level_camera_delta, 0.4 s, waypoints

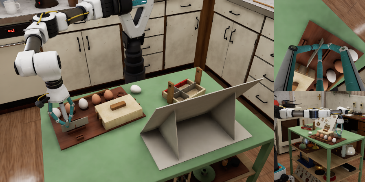R -310 677 680, 0 100 0, -48 0 88, 0, tips 0 -5 199, 3 4 199, -4 4 198. Base. Camera 737, -2 60 80, 100 3 0

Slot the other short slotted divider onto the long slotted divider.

R542421518500485500549t500529486i466478479m533478480 B500500500
